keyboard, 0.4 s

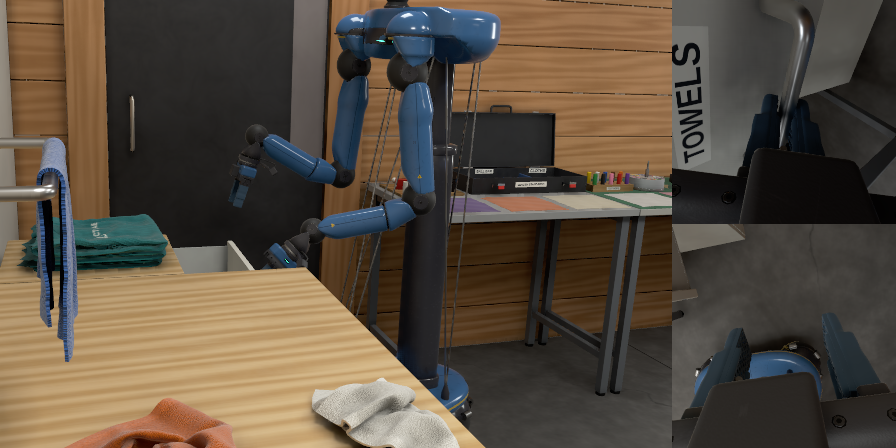R -306 522 2461, -28 96 -9, -33 0 95, 60. L -197 692 2115, -69 68 -24, 64 73 22, 12. Base. Camera 1384, 1 23 97, 100 -4 0

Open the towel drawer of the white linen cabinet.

L> d9 w3 x11
